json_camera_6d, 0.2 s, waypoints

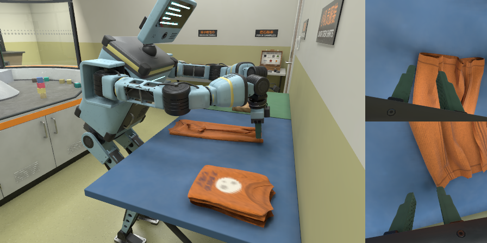R 314 47 945, 18 88 43, 31 -47 83, 35. L 362 -20 1100, 6 99 14, -36 15 -92, 35. Base. Camera 439, 0 -94 -35
{"right": {"position": [0.314, 0.047, 0.945], "rotation": [-0.934, 0.017, 0.356, 0.308, -0.466, 0.829], "gripper": 0.035}, "left": {"position": [0.362, -0.020, 1.100], "rotation": [0.930, -0.007, -0.369, -0.363, 0.152, -0.919], "gripper": 0.035}, "base": [0.000, 0.000, 0.000]}

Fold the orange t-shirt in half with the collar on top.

{"right": {"position": [0.316, 0.051, 0.945], "rotation": [-0.934, 0.017, 0.357, 0.308, -0.471, 0.827], "gripper": 0.035}, "left": {"position": [0.372, -0.009, 1.097], "rotation": [0.949, -0.027, -0.315, -0.307, 0.160, -0.938], "gripper": 0.035}, "base": [0.000, 0.000, 0.000]}
